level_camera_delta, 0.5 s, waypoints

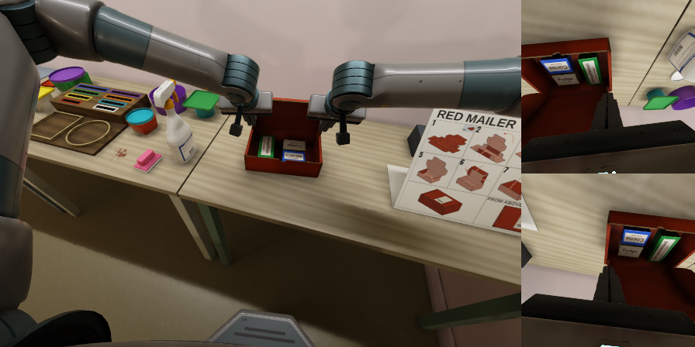R 193 404 532, 9 80 59, -98 -2 17, 2. L -28 404 561, 5 80 59, -100 1 7, 2. Base. Camera 1350, 0 76 65, 100 0 0

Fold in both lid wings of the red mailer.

R500533477536495494517 L496532475536503497498
